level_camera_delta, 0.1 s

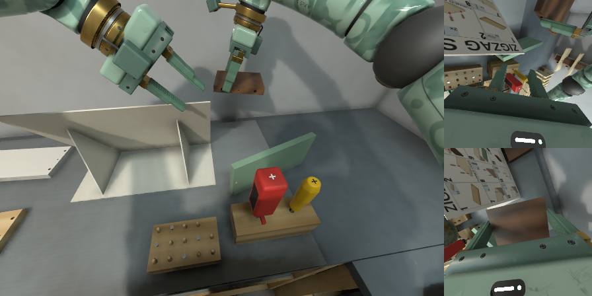R 17 174 450, -31 95 1, 6 1 100, 110. L -62 139 279, 66 74 11, 73 -67 11, 44. Base. Head -9 45. Camera 445, 0 71 71, 100 0 0

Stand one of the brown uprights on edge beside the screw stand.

R501478489496517506490 L517488509501500494500 B500500500
